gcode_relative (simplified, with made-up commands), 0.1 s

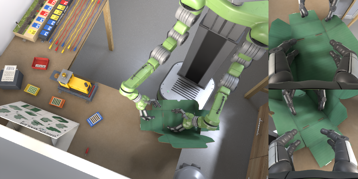R 581 -87 859, -5 74 -67, 100 6 0, 64, tips 19 -52 147, 18 28 146, -18 51 147, -18 -48 147. L 552 38 849, 20 -72 -66, -97 -26 -1, 91, tips 18 53 147, 18 -54 146, -18 -53 147, -18 59 146. Base. Camera 1020 26 2281, -33 -19 -92, -55 84 2

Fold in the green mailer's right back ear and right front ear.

T1 G91 G1 X-1.2 Y-22.3 Z-0.5 A-0.2 B0.0 C-0.8 S84.6
T1 M100 (index) 0.0 2.7 -0.3
T2 M100 (ring) 0.0 -1.4 0.2
